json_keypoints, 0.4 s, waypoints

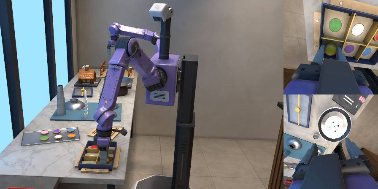R 477 -436 312, 0 0 -100, -66 -75 0, 94. L 233 613 39, 0 0 -100, 16 -99 0, 42. Base. Camera -119 1708 723, 16 -94 -31, -98 -18 3
{"right": {"points": [477.6, -435.9, 432.1, 515.2, -393.2, 312.0, 439.7, -478.6, 312.1]}, "left": {"points": [232.4, 613.9, 159.0, 237.5, 582.9, 39.1, 227.6, 643.8, 38.9]}, "base": [0.0, 0.0, 0.000]}

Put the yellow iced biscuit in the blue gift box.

{"right": {"points": [477.5, -436.3, 431.9, 515.1, -393.5, 311.9, 439.6, -479.0, 312.0]}, "left": {"points": [232.1, 613.8, 141.4, 237.7, 581.2, 21.5, 226.7, 645.0, 21.2]}}
